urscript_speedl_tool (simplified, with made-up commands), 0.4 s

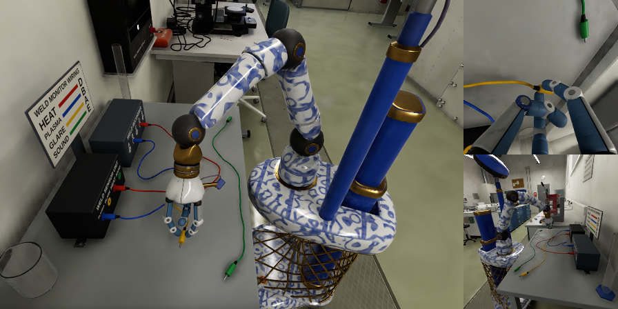R -79 582 382, -3 92 -40, -8 -40 -91, 20, tips 0 29 102, 12 4 148, -12 4 148. Base. Camera 650, 5 65 76, 100 -7 0

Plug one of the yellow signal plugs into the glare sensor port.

speedl(in_tool([-0.064, -0.038, -0.077, 0.01, -0.28, 0.64]), a=5)
rq_move(245)
set_thumb([0.000, 0.000, 0.000])
set_index([0.000, 0.000, 0.000])
set_middle([0.000, 0.000, 0.000])
set_base([0.000, 0.000, 0.000])
